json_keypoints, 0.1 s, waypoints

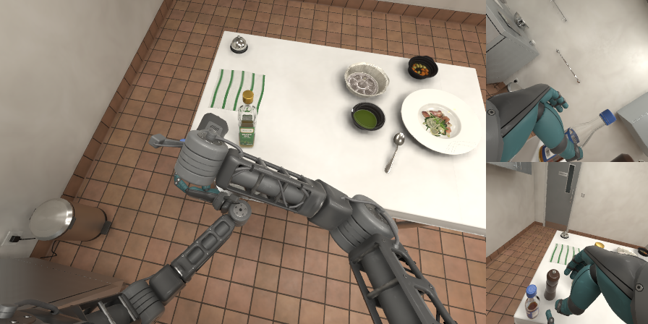R 450 169 270, 6 35 -94, 98 -17 0, 50, tips 14 14 124, 21 79 125, 4 79 125, -12 80 122. L 418 231 101, 86 51 3, 51 -86 -1, 78, tips 15 0 124, 21 -93 125, 4 -93 125, -12 -94 122. Base. Head 11 69. Camera 215 11 778, 35 7 -93, 20 -98 0
{"right": {"points": [443.3, 127.7, 382.5, 415.7, 175.4, 270.3, 484.6, 163.1, 270.0], "thumb": [14.4, 14.2, 123.9], "index": [21.0, 79.4, 125.3], "middle": [4.0, 79.0, 124.8], "ring": [-12.4, 79.8, 121.7]}, "left": {"points": [314.7, 170.0, 97.8, 443.0, 188.4, 100.5, 393.4, 273.0, 101.2], "thumb": [15.0, -0.2, 124.3], "index": [21.0, -93.2, 125.2], "middle": [4.1, -93.2, 125.3], "ring": [-12.4, -94.3, 121.5]}, "base": [0.0, 0.0, 0.000], "head": [0.200, 1.202]}

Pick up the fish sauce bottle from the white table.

{"right": {"points": [448.6, 159.6, 369.7, 420.1, 201.6, 255.5, 488.9, 189.4, 255.2], "thumb": [14.6, 14.1, 123.7], "index": [20.9, 79.7, 125.1], "middle": [4.0, 79.2, 124.8], "ring": [-12.5, 79.6, 121.7]}, "left": {"points": [316.4, 169.3, 92.0, 444.5, 187.7, 94.4, 395.3, 271.9, 95.1], "thumb": [15.2, -0.7, 124.2], "index": [20.9, -93.4, 125.2], "middle": [4.1, -94.2, 125.3], "ring": [-12.5, -94.9, 121.6]}, "base": [-0.2, 0.0, 0.000], "head": [0.196, 1.197]}
